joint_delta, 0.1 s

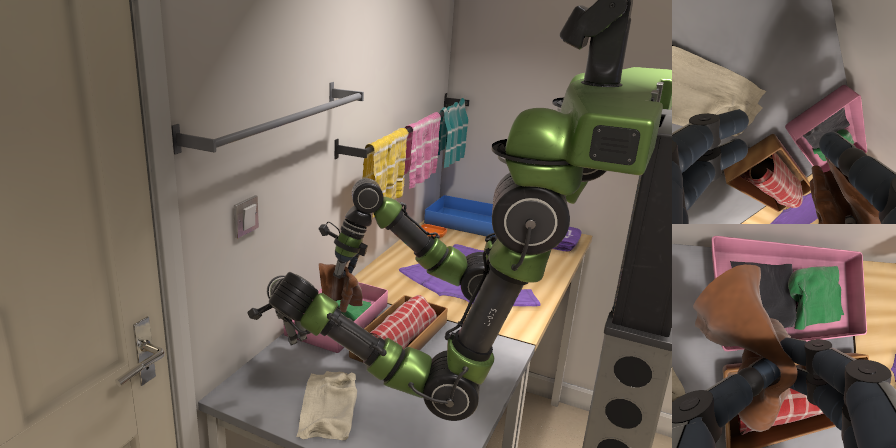R joints -23 23 108 11 -111 109, 577 -57 236, 31 -38 -87, 0 -91 40, 0, tips 0 -9 145, 12 5 146, -12 5 147. L joints 15 9 112 55 -78 146, 578 194 206, 22 -46 -86, 77 -47 44, 50, tips 0 34 145, 12 -33 147, -12 -33 147. Torso joints 647. Base. Camera -124 1218 951, 46 -81 -37, -87 -50 1

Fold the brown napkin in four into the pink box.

R501503493500503499500t500518491i500486493m500485493 L500504493500502499501t500500500i500500500m500500500 B500500500
